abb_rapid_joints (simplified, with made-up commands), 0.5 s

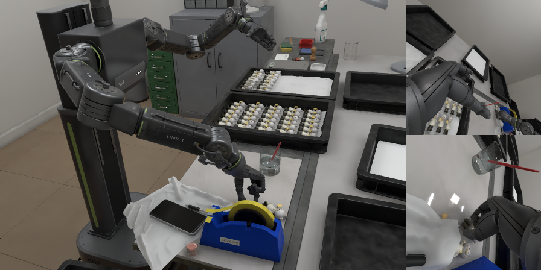R joints 88 44 -114 70 103 -34 -47, 643 -285 27, 21 -31 -93, 50 85 -18, 17, tips 13 19 105, 13 60 106, 5 37 62, -8 34 56, -18 33 50. L joints 28 60 -3 114 85 -56 89, 538 252 326, 26 -95 -19, -89 -31 33, 81, tips 13 10 103, 18 -89 104, 3 -89 105, -11 -90 102, -24 -88 86. Torso joints 636. Camera 835 -1004 647, -35 80 -48, 93 37 -6
T_ROB_R: MoveAbsJ [88.4,43.6,-113.9,69.5,102.7,-33.9,-46.6], v10, fine, tool0;
T_ROB_R: g_MoveTo 16.9;
T_ROB_R: Set_thumb [13.1,18.7,104.6];
T_ROB_R: Set_index [12.9,59.9,105.5];
T_ROB_R: Set_middle [5.4,36.5,62.1];
T_ROB_R: Set_ring [-8.1,33.6,55.6];
T_ROB_R: Set_little [-18.2,33.3,49.8];
T_ROB_L: MoveAbsJ [27.9,60.2,-3.1,114.0,85.1,-55.9,89.2], v10, fine, tool0;
T_ROB_L: g_MoveTo 80.6;
T_ROB_L: Set_thumb [12.6,10.3,103.3];
T_ROB_L: Set_index [17.8,-89.0,104.3];
T_ROB_L: Set_middle [3.3,-89.5,105.3];
T_ROB_L: Set_ring [-10.6,-90.1,102.1];
T_ROB_L: Set_little [-23.7,-87.9,85.8];
Set_torso [635.5];

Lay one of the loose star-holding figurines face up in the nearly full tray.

T_ROB_R: MoveAbsJ [87.0,43.1,-113.5,68.4,102.7,-33.2,-47.3], v20, fine, tool0;
T_ROB_R: Set_thumb [13.0,18.9,104.6];
T_ROB_R: Set_index [12.8,59.9,105.5];
T_ROB_R: Set_middle [5.4,36.5,62.2];
T_ROB_R: Set_ring [-8.1,33.5,55.6];
T_ROB_R: Set_little [-18.1,33.3,49.9];
